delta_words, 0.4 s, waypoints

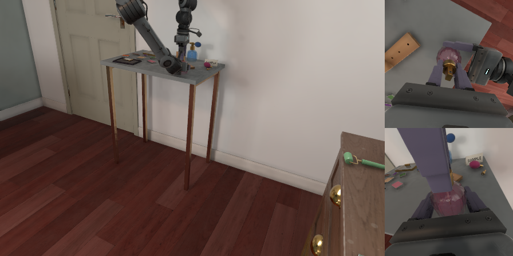R -35 408 1550, 19 26 95, 98 0 -20, 72. L -37 350 1544, 0 100 0, -26 0 -97, 30. Base. Camera 1245, 3 46 89, 100 -6 0

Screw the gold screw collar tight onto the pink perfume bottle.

R left 2 tipaway 0 close 6 L right 1 down 1 near 1 cw 36 close 8 B500500500
